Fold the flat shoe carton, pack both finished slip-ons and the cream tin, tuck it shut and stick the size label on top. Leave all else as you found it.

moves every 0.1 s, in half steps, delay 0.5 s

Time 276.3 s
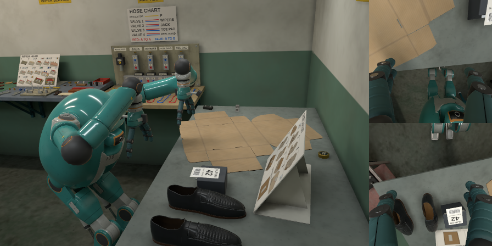C522 R452627517501600500539500592126t500425646i512574647m488574647e413603464 L497625585501600499461500408126t500575645i512426647m488426647e500601653

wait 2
L497502497500500502500
L491504496497500505500
L485506492493502511500
L480508489490502514500e500506510
L475510484487502518500e499504514
L467508482484502523500e499506514
L462506478481500526500e500516518
L458502477480498530500e499518520
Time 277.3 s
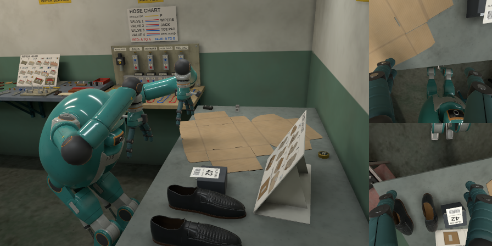C522 R452627517501600500539500592126t500425646i512574647m488574647e413603464 L495625585498600498461497408126t500575645i512426647m488426647e500601653

L453496474477498536500e498514518
L449490471474496539500e497516522
L449484471473494543500e496518526
L449474471472490547500e495522528
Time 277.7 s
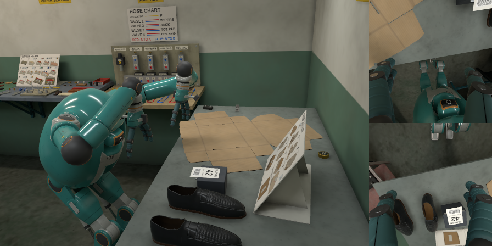C522 R452627517501600500539500592126t500425646i512574647m488574647e413603464 L489627581483598488461482410126t500575645i512426647m488426647e500603655

L454460468472486549500e493518527
L462450468473482553500e493520527
L475440469472478557500e491524535
L489434469473472561500e490522535
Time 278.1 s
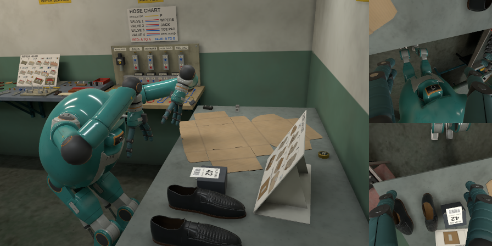C522 R452627517501600500539500592126t500425646i512574647m488574647e413603464 L477626574458586470472457414126t500575645i512426647m488426647e499606660

L508426469474468564500e488518534
L527426472478464565500e488520534
L549432475481460568500e485522535
L571438480483456570500e482520539
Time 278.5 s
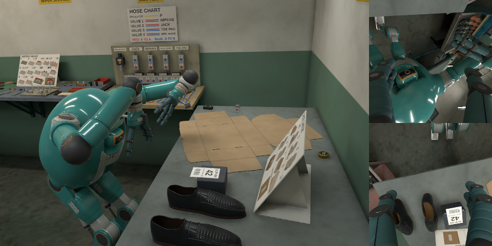C522 R452627517500600500539500592126t500425646i512574647m488574647e412603464 L468616567435556449503434425126t500575645i512426647m488426647e498610666

L592452485487452569500e483518537
L613474493493448570500e483520537
L627492502499446570500e481516535
L633514512502444568500e479514534
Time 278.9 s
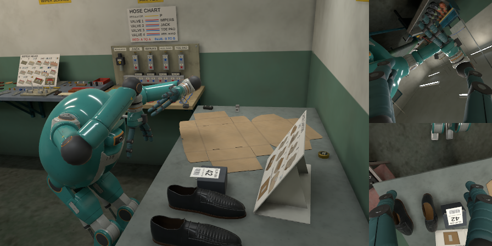C522 R452627517500600500539500592126t500425646i512574647m488574647e413603464 L471598560435512425553436444126t500575645i512426647m488426647e496614673

L636538525505442565500e477516536
L637560539510442562500
L629570554513442555500
L619576568516442545500e476530529
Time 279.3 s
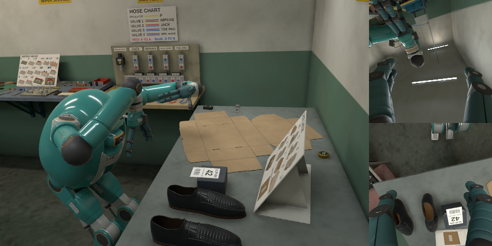C522 R452627517501600500539500592126t500425646i512574647m488574647e413604464 L498589557477478405596480482126t500575645i512426647m488426647e491619683

L609572584516442535500e477538525
L599568600520444529500e475540525
L587556610520450521500e473538524
L572548616520454517500e472538524
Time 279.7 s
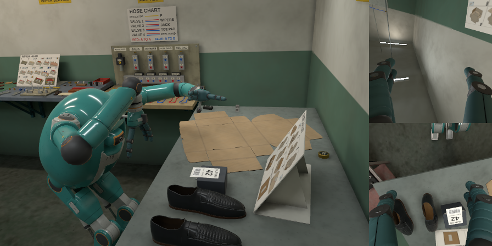C522 R452627517501600500539500592126t500425646i512574647m488574647e413603464 L525599564523483404596521519126t500575645i512426647m488426647e487621689

L557546619519458515500e470540523
L546548622521460515500e470536522
L537548626520462517500e468530523
L525546627520466519500e468526523
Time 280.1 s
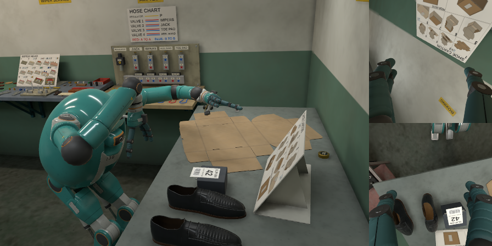C522 R452627517501600500539500592126t500425646i512574647m488574647e413603464 L552616587565509425568538563126t500575645i512426647m488426647e480629696

L513546625520468519500e466528523
L504544620520472519500e469522519
L494540616520474519500e469516519
L488538610518476521500e468512521
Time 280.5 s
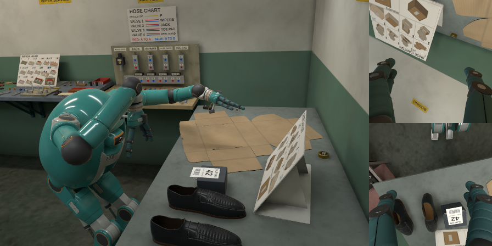C522 R452627517501600500539500592126t500425646i512574647m488574647e413603464 L563627614581528449541534585126t500575645i512426647m488426647e473636702

L483532603516478520500e471512518
L479528594514482520500e471508518
L475526585512484517500e473504516
L475522576511486515500e476506513
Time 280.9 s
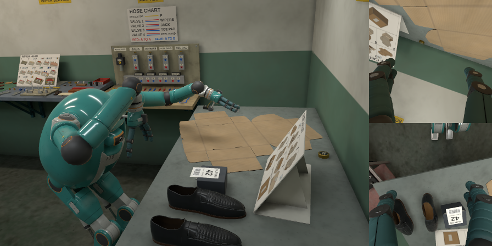C522 R452627517501600500539500592126t500425646i512574647m488574647e413603464 L564637638584545469520527594126t500575645i512426647m488426647e468640706

L476518566509488514500e478500513
L477514554507490512500e483498510
L479510542508492510500e488498507
L484508533506494510500e490500506
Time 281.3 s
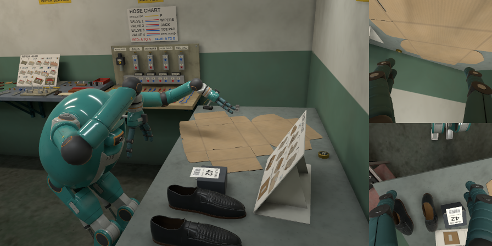C522 R452627517501600500539500592126t500425646i512574647m488574647e413603464 L559645660579560487503518598126t500575645i512426647m488426647e461642710

L488506524504496507500
L494504515
hold
L500502502500498500500
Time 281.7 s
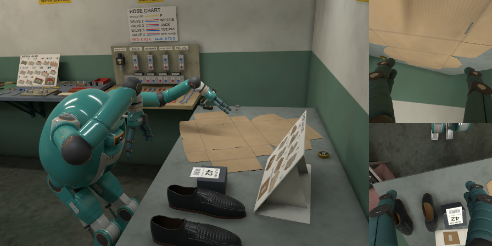C522 R452627517501600500539500592126t500425646i512574647m488574647e413603464 L553649674573568497493512599126t500575645i512426647m488426647e455643713

L500500500
hold
hold
B501502496
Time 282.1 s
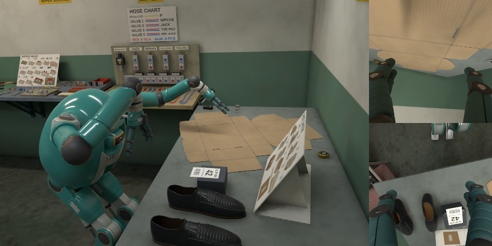C522 R452627517501600500539500592126t500425646i512574647m488574647e413603464 L551650679570571500491509599126t500575645i512426647m488426647e454643714

B504507489
B507513479
B510519470
B513523462
B516527456
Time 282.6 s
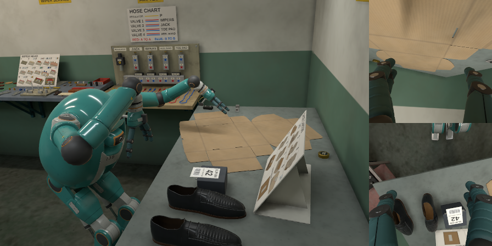C522 R452627517501600500539500592126t500425646i512574647m488574647e413603464 L551650679570571501490509599126t500575645i512426647m488426647e454643714

B517530450
B518532447
B520533445
B520534444
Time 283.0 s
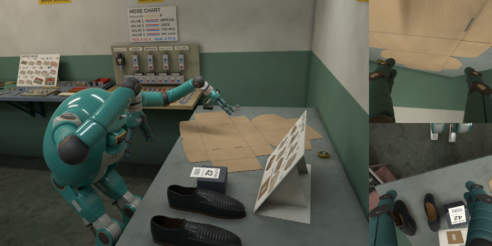C522 R451627516501600500546500589126t500425646i512574647m488574647e408603466 L563650670570571496497509600126t500575645i512426647m488426647e471643712

B519533445
B519532447
B517529451
B515525457
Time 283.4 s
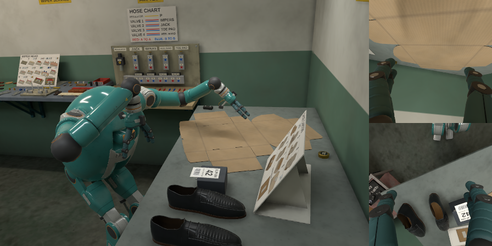C522 R451627514501600500557500582126t500425646i512574647m488574647e401603471 L582650652569571486511509599126t500575645i512426647m488426647e493643707

B512521465
B509517473
B506512481
B503506490
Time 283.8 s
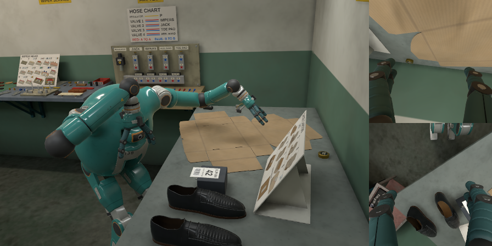C522 R450627513501600499572500570126t500425646i512574647m488574647e392603480 L604650623565571474529509595126t500575645i512426647m488426647e531643692

hold
L496498499
hold
hold
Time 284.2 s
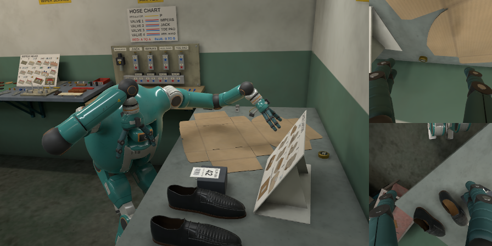C522 R449627512500600500579500562126t500425646i512574647m488574647e388603484 L614650606562571467539509592126t500575645i512426647m488426647e546643684

hold
hold
L502500499t500499500i500501500m500501500
L517508490t500497501i500502501m500502501
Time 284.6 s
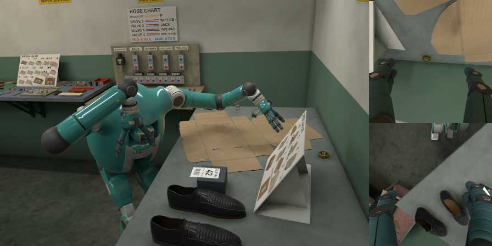C522 R448627511500600500579500561126t500425646i512574647m488574647e388603484 L614650604562571466540509591126t500575645i512426647m488426647e546643683

L534516477t500491503i500507502m500507502
L557522462t500495500i500505500m500505500
L574530450t500493499i500507499m500507499
L584536444t500493498i500509499m500509499e534500430
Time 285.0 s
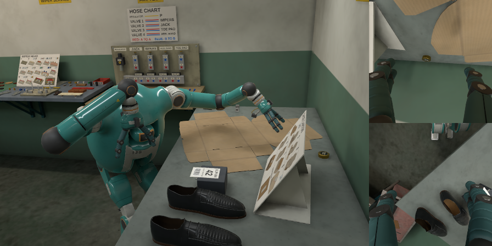C522 R448627512500600500579500561126t500425646i512574647m488574647e388603484 L614650604562571466540509591126t500575645i512426647m488426647e546643683

L586536443498498500500t500492499i500510499m500510499e531510417
L581534446t500492500i500511500m500511500e527510416
L572532452t500493500i500511500m500511500e522508419
L552524465t500494500i500505500m500505500
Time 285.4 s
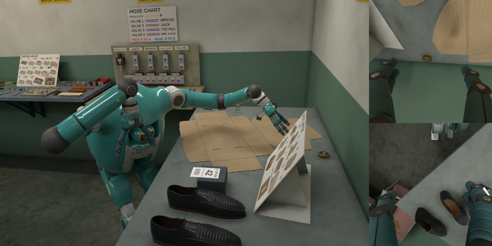C522 R448627512500600499579500561126t500425646i512574647m488574647e388603484 L622653600561571467540509591120t500569647i512431648m488431648e550641678

L535514476t500494500i500504500m500504500
L517508488t500498500
Lt500496501i500508500m500508500
Lt500500499i500502500m500502500
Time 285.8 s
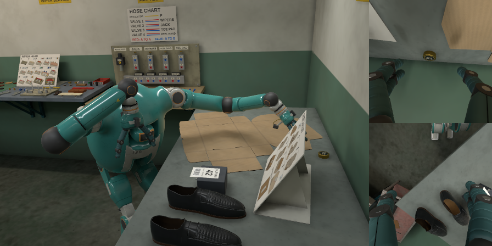C522 R449627512500600499579500561126t500425646i512574647m488574647e388603484 L640661587561572467539509592100t500560646i512443647m488443647e557642661

Lt500497500i500502500m500502500
L502502499t500499499
L518512494t500498500i500502500m500502500
L536522488t500493500i500507500m500507500
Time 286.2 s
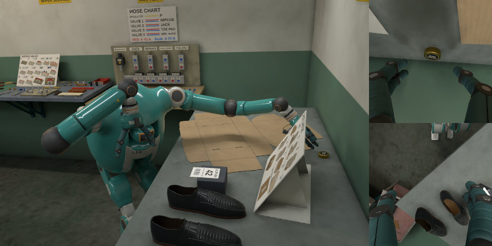C522 R449627512500600499579500561126t500425646i512574647m488574647e388603484 L648665582562571467539509592087t500553646i512450647m488450647e559642651

L545530482t500498500i500500499m500500499
L548536481t500494500i500503500m500503500
L536536486t500499500i500499500m500499500
L520532493t500498500i500503500m500503500
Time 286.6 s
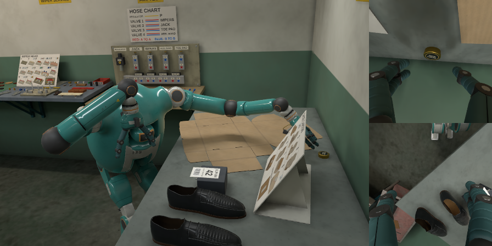C522 R448627512500600499579500561126t500425646i512574647m488574647e388603484 L649665581562571467539509592081t500551646i512453647m488453647e559642649

L511530497t500494500i500507500m500507500
L507528498t500500499i500499500m500499500
L502516499t500501500i500498500m500498500
L500506500i500496500m500496500
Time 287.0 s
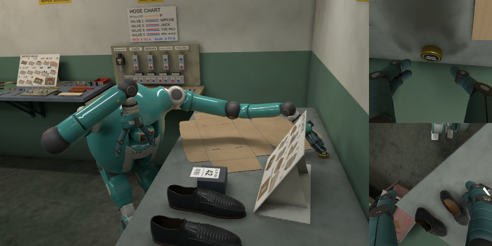C522 R448627512500600499579500561126t500425646i512574647m488574647e388603484 L657671578561571467539509592074t500547646i512455646m488455646e560642639

Lt500503500
Lt500496500i500504500m500504500
Lt500488500i500512500m500512500
Li500512500m500512500
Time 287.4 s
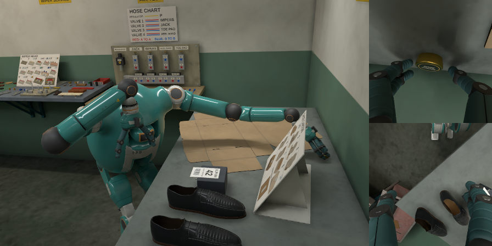C522 R448627512500600499579500561126t500425646i512574647m488574647e388603484 L661678577562571466539509592067t500543645i512459647m488459647e560642634

L500504500t500488500i500512500m500512500
Lt500489500i500512500m500512500
L500504502t500495500i500512500m500505500
Lt500495500i500511500m500505500
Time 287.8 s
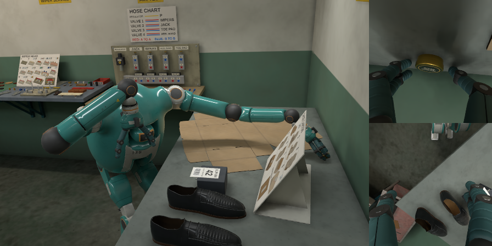C522 R448627512500600500579500561126t500425646i512574647m488574647e388603484 L661678577562571467539508592068t500543645i512458647m488458647e559642634

Lt500497499i500503499m500502499
Lt500490497i500507498m500506498
Lt500484495i500512496m500510497
L501506502t500484495i500515496m500510497
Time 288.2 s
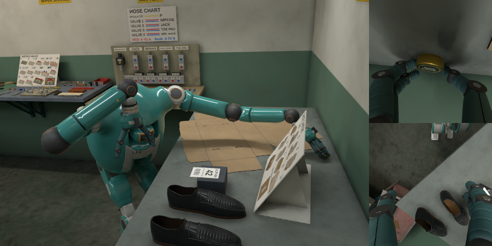C522 R448627512500600500579500561126t500425646i512574647m488574647e388603484 L661678576562571466539509591041t500528646i512467647m488473647e559642634

Li500518496m500508498
Li500520496
L498500500t500487496i500521496m500505499
L493482502
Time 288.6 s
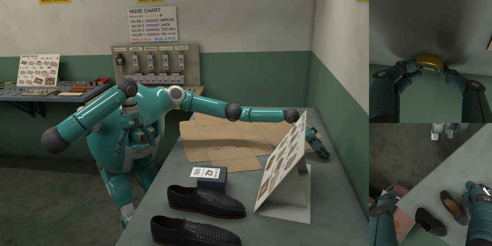C522 R448627512500600500579500561126t500425646i512574647m488574647e388603484 L661678577562571466539509592035t500525645i512466647m488479645e559642634

L488460505
L472446514500498500500t500491498i500516497m500499500
L449452523500496500500
L426464535500492500500t500490497i500517497m500500499
L407476543500492500500t500487496i500518496m500503499
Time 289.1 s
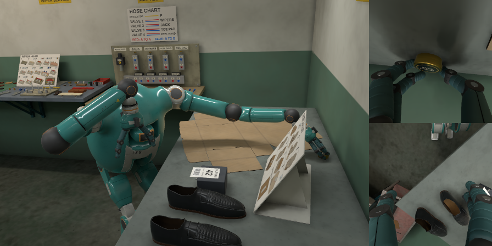C522 R448627512500600500579500561126t500425646i512574647m488574647e388603484 L661678577562571466539509592032t500523645i512466647m488483644e560642634

L396482547500492502500t500486495i500519496m500505499
L389482549501490502500e471502594
L387480551502488500500t500485495i500520495e467502585
L389480551500490502500e465504576
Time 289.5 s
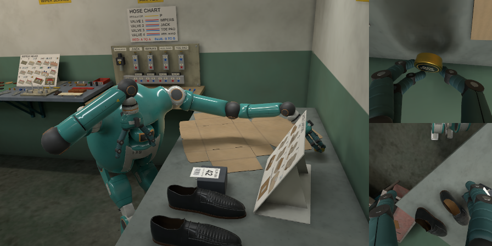C522 R448627511500600500579500561126t500425646i512574647m488574647e388603484 L652667581563571468537509593033t500524645i512466647m488483645e559643650

L396482549500490502500
L402486546501490502500
L425488537502492500500
L448492527500494500500
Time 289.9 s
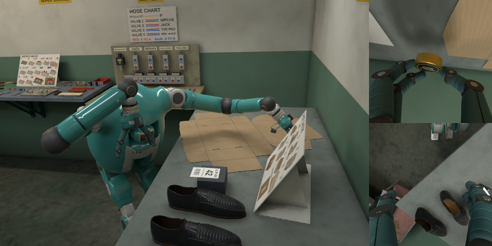C522 R448627512500600500579500561126t500425646i512574647m488574647e388603484 L629663592565571473530508595031t500524645i512466647m488484645e552644671

L474496514500496502500
L491498504t500487496i500519496m500503499
Lt500491498i500517497m500500499
hold
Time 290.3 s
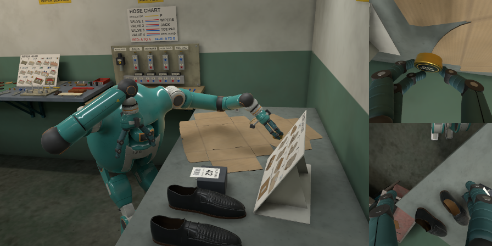C522 R448627512500600500579500561126t500425646i512574647m488574647e388603484 L609660601567571478523509597031t500523645i512466647m488484645e547645681

hold
Lt500490497i500516497 B498501505
B493504515
B487507527
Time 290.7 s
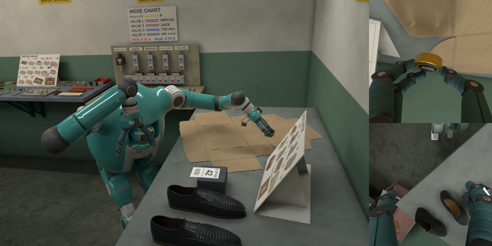C522 R448627512500600500579500561126t500425646i512574647m488574647e388603484 L602659605567571479520509597031t500524645i512466647m488484645e545645684

B481511539
B476513550
B472515559
B468517566
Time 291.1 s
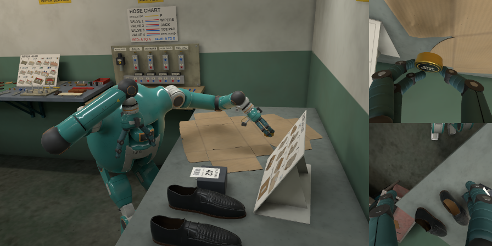C522 R449627512500600500579500562126t500425646i512574647m488574647e389603485 L602659606567571480520509598032t500524645i512467647m488484644e544645685

B466518571
L500500502 B464518574
B464519575
B465518573
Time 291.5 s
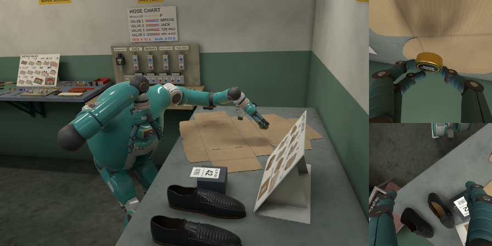C522 R460627524500600500571500570126t500425646i512574647m488574647e403603490 L601659635569572488509509599032t500524645i512467647m488484644e535645707

B466517571
B469516566
B473515557
B477513549
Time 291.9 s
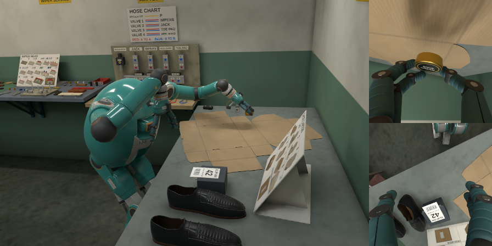C522 R475627551500600500555500584126t500425646i512574647m488574647e427603506 L590659690570572502487509599032t500524645i512467647m488484644e509645746

B482510538
B487507527
B493504515
hold
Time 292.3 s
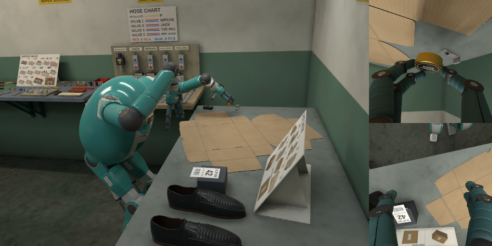C522 R485627581500600500535500594126t500425646i512574647m488574647e448603526 L566659741568571517466509594032t500524645i512467647m488484644e476645778

hold
hold
hold
hold
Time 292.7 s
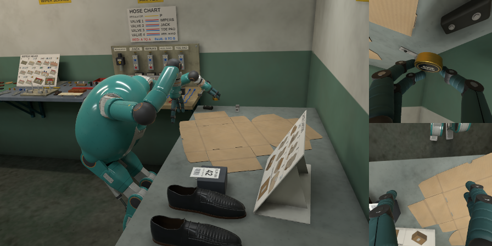C522 R487627599501600500523500597126t500425646i512574647m488574647e457603539 L548659767565571526455509589032t500524645i512467647m488484644e454646793

L517512498
L538526495
L556536491
L562544490500502500500t500489497m500502500
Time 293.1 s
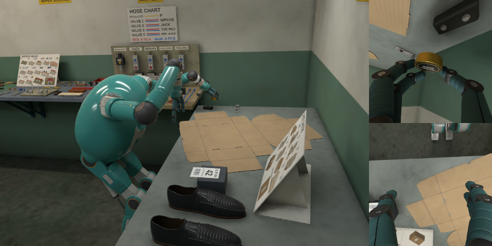C522 R488627599501600500523500597126t500425646i512574647m488574647e458603540 L548659769565572526454509588032t500524645i512467647m488484644e453645794

L551542494t500487496i500517496m500503499
L532538495t500485495i500519496m500504499
L517536498m500505498
L508534500t500490497i500516497m500501500
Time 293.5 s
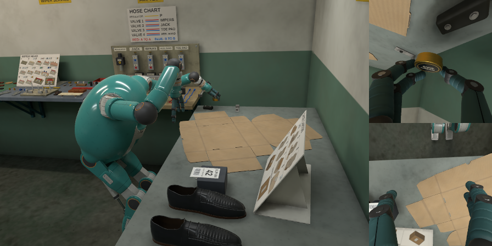C522 R487627599501600500523500597126t500425646i512574647m488574647e458603540 L553663768565572527454509588032t500524645i512467647m488484644e457646792

L504532501
L502528500
L500516500
hold
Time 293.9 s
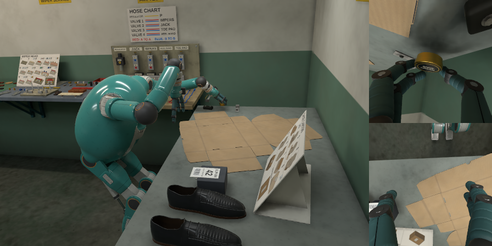C522 R487627599501600500523500597126t500425646i512574647m488574647e458603540 L563672767565572526455508589032t500524645i512467647m488484644e462649789

hold
Lt500488496i500518496m500502498
Lt500490497i500514497m500502499
Lt500497499i500505499m500501499
